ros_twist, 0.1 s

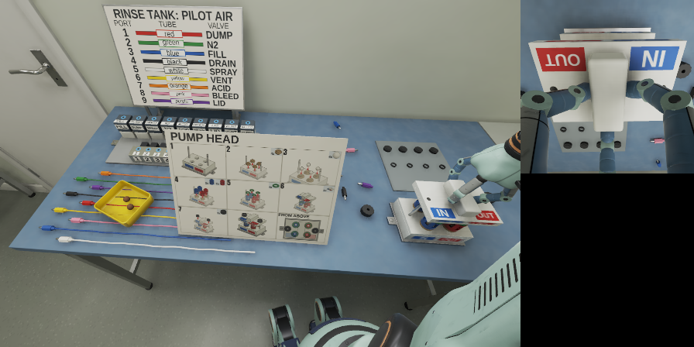R 237 -332 157, 0 0 -100, 70 71 0, 48, tips 0 -25 146, 24 13 146, -38 22 146. Base. Head -10 53. Camera 49 197 610, 59 -10 -80, -17 -98 0

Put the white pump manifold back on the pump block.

twist: {linear: {x: -0.005, y: -0.001, z: -0.016}, angular: {x: 0.00, y: 0.00, z: 0.00}}
gripper: {position: 0.034}
thumb: {thumb_x: 0.000, thumb_y: 0.000, thumb_z: 0.000}
index: {index_x: 0.000, index_y: 0.000, index_z: 0.000}
middle: {middle_x: 0.000, middle_y: 0.000, middle_z: 0.000}
cmd_vel: {linear: {x: 0.000, y: 0.000}, angular: {z: 0.00}}
head: {pan: 0.00, tilt: 0.00}
